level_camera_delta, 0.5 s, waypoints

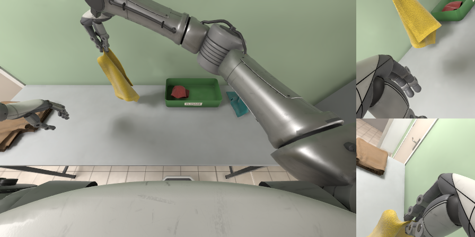R -309 256 512, -13 99 4, -93 -13 33, 0, tips 17 39 135, 27 54 136, 7 57 136, -11 51 132. L -511 437 262, 0 100 0, -38 0 -93, 42, tips 14 -22 134, 24 -80 135, 6 -80 135, -12 -80 132. Base. Head 0 57. Camera 1424, 0 84 54, 100 0 0

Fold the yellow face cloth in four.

R510530470501501500501t503523491i494487494m499493496 L499500499500500500501t500500500i500500500m500500500 B500500500 E500500
